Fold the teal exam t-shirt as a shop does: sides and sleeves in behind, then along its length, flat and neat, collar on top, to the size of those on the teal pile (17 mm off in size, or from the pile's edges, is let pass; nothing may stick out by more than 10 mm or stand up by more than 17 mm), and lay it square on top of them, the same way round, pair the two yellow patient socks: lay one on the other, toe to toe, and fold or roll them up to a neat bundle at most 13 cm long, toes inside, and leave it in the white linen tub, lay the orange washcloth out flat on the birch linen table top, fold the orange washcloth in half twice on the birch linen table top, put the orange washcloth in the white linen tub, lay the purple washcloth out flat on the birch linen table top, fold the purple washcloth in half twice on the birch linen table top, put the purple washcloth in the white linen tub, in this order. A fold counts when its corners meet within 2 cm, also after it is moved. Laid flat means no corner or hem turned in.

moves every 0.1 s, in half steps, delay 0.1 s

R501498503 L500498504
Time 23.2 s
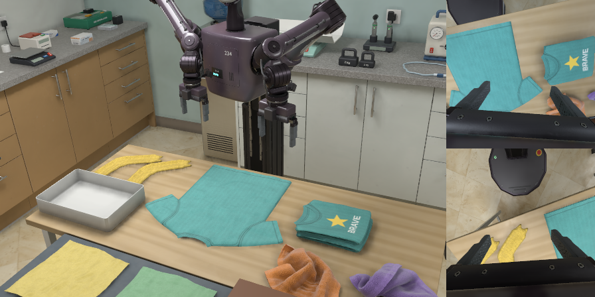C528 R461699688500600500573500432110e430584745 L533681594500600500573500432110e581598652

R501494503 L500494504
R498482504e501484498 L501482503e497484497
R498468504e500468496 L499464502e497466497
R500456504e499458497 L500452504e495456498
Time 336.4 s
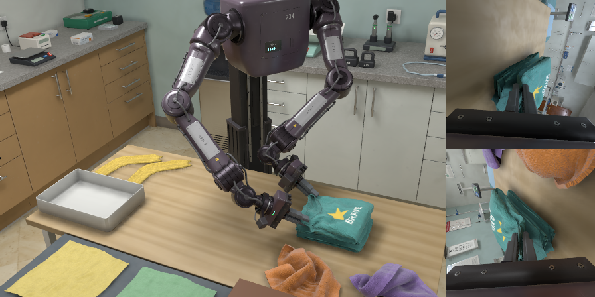C528 R553732555589546496455589505007e455653609 L565732588568545442537411475006e592657656

hold
hold
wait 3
R500498504 L498500504
R498498505 L498500505
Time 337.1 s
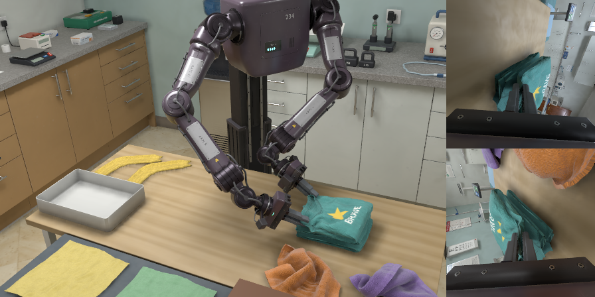C528 R553733555589545496455589505007e455653609 L565732588569545442537411475006e592657656

R498498505 L497500507
R498498505 L497500507
hold
hold
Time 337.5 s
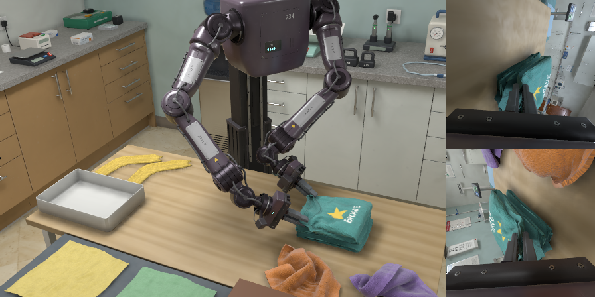C528 R552733555589546496455589505007e455653609 L564733588569545442537411475006e592658656

hold
R500498504501500498514 L499498502501500498515
hold
hold
hold
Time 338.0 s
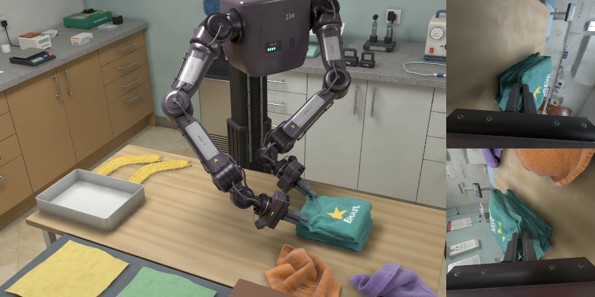C528 R552733556589545497455589506011e455653610 L564733588569544443536410474006e591658656

R501498503
hold
hold
hold
hold
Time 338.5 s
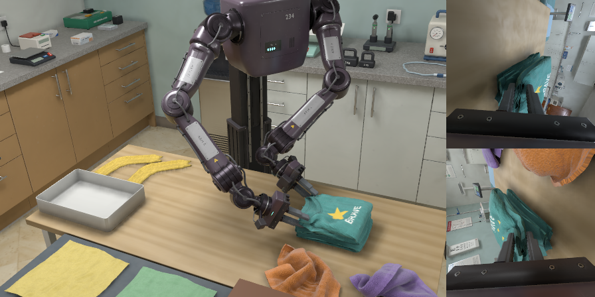C528 R552733556589545497455589506021e455653610 L564733588569544443536410474020e591658656

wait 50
Le507502503
hold
R494498504 L499498508
R486496507 L491498511
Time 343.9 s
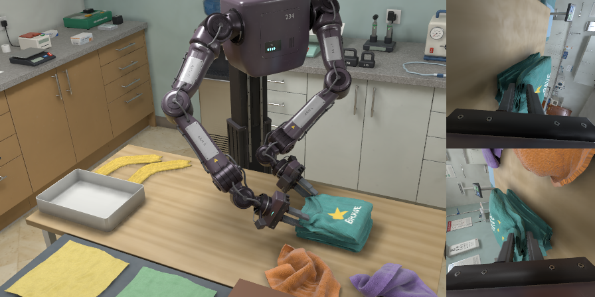C528 R552733556589545497455589506021e455653610 L564733588569544443536410474021e592658657

R479496508 L485498513
R477496507 L485496515
R475494507 L483496519
R474494508 L480496520
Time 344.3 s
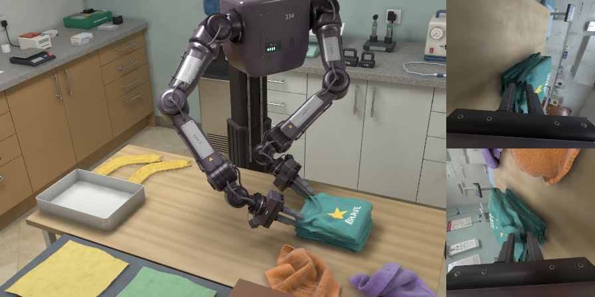C528 R547732556589545496455589506021e452652611 L561733591569544443536410474021e591659657

R473494508 L481494518
R471492507 L483492519
R473490508 L486492522
R473490506 L488492523
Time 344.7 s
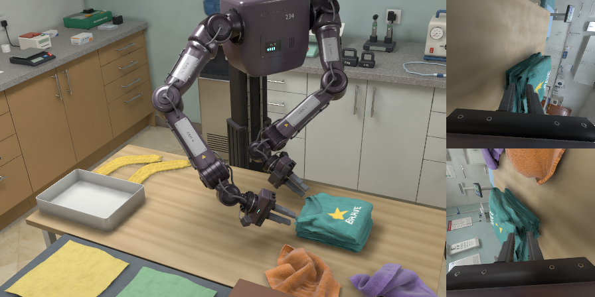C528 R541731558589545497455589506021e447650612 L557731595569544443536410474021e589659658

R476488505 L490490522
R478488506 L493490521
R481488505 L495490522
R485488504 L496492518
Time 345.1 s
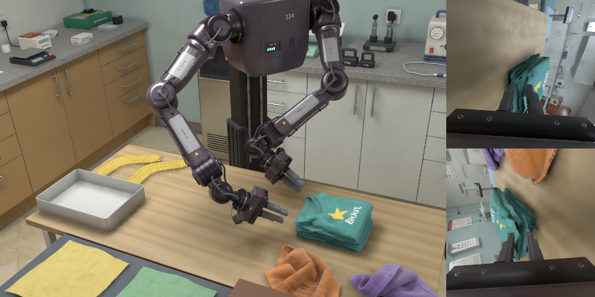C528 R535729558589545497455589506021e443647613 L554730599569544443536410474021e590660658

R492492503 L498494510
hold
L501498503
hold
R501498503499500502494
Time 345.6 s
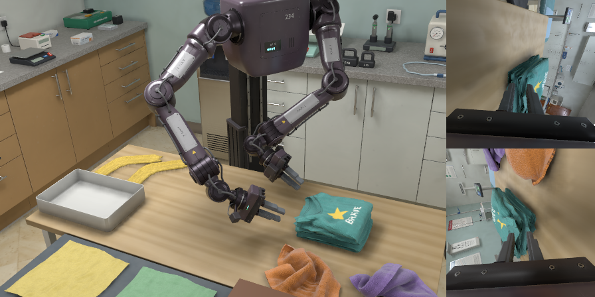C528 R534728558589545497455589506021e441646614 L554729601569544443536410474021e590660658

R504490502499500506500
R506480501499502513500
R511472500496502518497
R509470500497502521500
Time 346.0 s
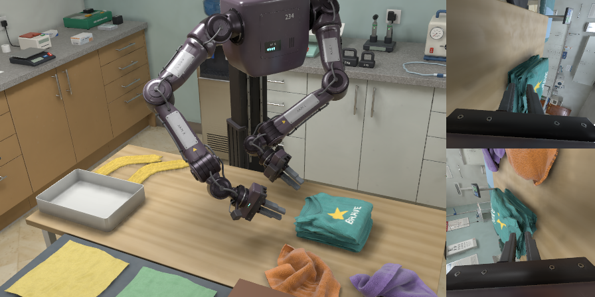C528 R534726558587549496451587506015e440644614 L554729601569544443536410474021e591660658

R509472500499502522500
R511476500499504522500
R511484500503508519500
R512490499507512514500
